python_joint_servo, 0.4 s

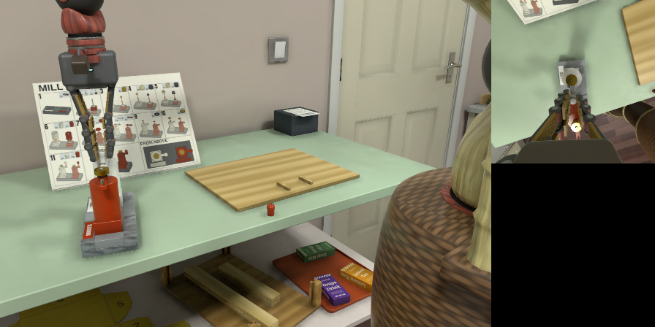R joints -35 29 25 68 0 57 58, 599 395 1023, 0 0 -100, -39 -92 0, 14. Torso joints 265. Camera -176 615 1253, 77 -55 -33, -59 -81 -2
arm.servo_j([-0.609, 0.501, 0.444, 1.188, -0.006, 1.003, 1.015])
arm.gripper.move(0.014)
torso.move(0.265)

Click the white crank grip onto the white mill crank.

arm.servo_j([-0.608, 0.528, 0.456, 1.180, -0.005, 0.974, 1.015])
arm.gripper.move(0.009)
